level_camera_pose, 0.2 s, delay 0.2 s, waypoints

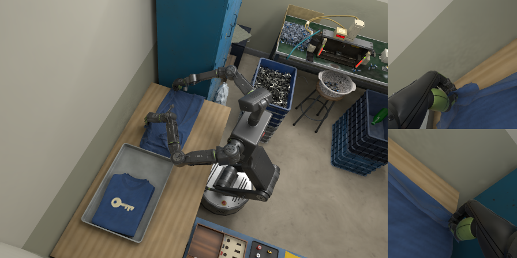R 9 1655 1416, -11 99 5, -92 -12 36, 0, tips 15 49 120, 17 60 126, 4 54 124, -13 51 122, -28 53 110. L -166 1580 1046, -26 96 8, 91 28 -30, 0, tips 19 -46 121, 23 -61 126, 4 -55 124, -13 -51 121, -28 -53 109. Base. Camera 2490, 8 84 53, 100 -9 0
R502914604489599505408488536000t500500500i500500500m500500500r500500500l500500500 L459895512474596508591528470000t500500500i500500500m500500500r500500500l500500500 B500500500

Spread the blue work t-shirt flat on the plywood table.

R502914604488599505408487536000t504520489i502478491m501495498r500501500l500501500 L464893510474596508591527470000t500477488i497521491m500506497r500499500
